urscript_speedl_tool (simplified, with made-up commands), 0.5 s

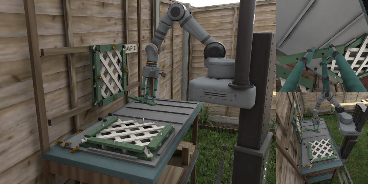R 51 355 1334, -12 99 -9, 91 8 -41, 51. Base. Camera 476, 0 22 98, 100 1 0

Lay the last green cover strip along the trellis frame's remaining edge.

speedl(in_tool([-0.181, 0.106, 0.017, -0.07, -0.10, -0.67]), a=5)
rq_move(172)
set_base([0.000, 0.000, 0.000])
